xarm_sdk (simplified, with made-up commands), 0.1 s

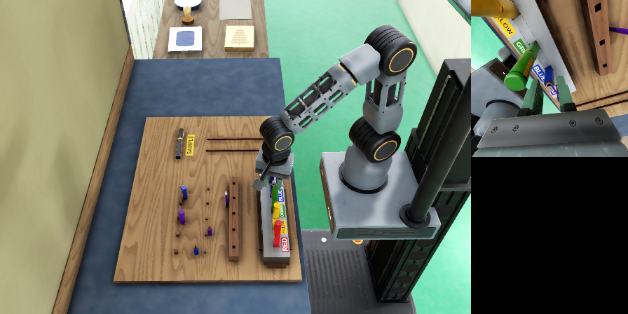R 364 123 118, -1 -1 -100, 95 -30 0, 27. Base. Camera 466 934 1088, 0 -68 -73, -100 0 -1
arm.set_servo_cartesian([364.0, 123.2, 118.4, -179.9, 0.7, 72.3])
arm.set_gripper_position(243)
base.move(0.0, 0.0, 0.0)

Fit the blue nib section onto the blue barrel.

arm.set_servo_cartesian([364.0, 123.2, 118.5, -179.9, 0.7, 72.3])
